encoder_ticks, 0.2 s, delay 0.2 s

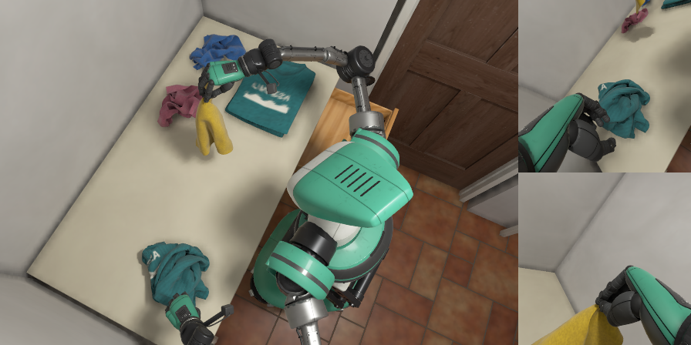R joints 113 56 -72 105 102 -44 5, 536 -60 1239, 35 46 -82, 52 63 58, 0, tips 14 45 121, 22 47 124, 3 47 126, -13 47 122, -28 49 109. L joints 95 141 -75 135 115 -63 -26, 261 444 1000, -1 1 -100, -96 29 1, 28, tips 15 -25 124, 21 -68 125, 4 -69 125, -13 -68 122, -27 -71 109. Torso joints 217. Base. Camera 97 361 2187, 18 -31 -93, -84 -55 2
3329,2681,1234,3248,3214,1549,2107,0,14,45,121,22,47,124,3,47,126,-13,47,122,-28,49,109,3124,3655,1190,3579,3361,1336,1758,28,15,-25,124,21,-68,125,4,-69,125,-13,-68,122,-27,-71,109,217,0,0,2048

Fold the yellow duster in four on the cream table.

3334,2727,1240,3276,3197,1533,2134,1,19,69,107,18,27,114,5,37,120,-13,47,122,-28,49,109,3124,3654,1189,3577,3361,1336,1757,28,15,-25,124,21,-69,126,4,-68,125,-13,-68,122,-27,-70,109,218,0,-1,2079
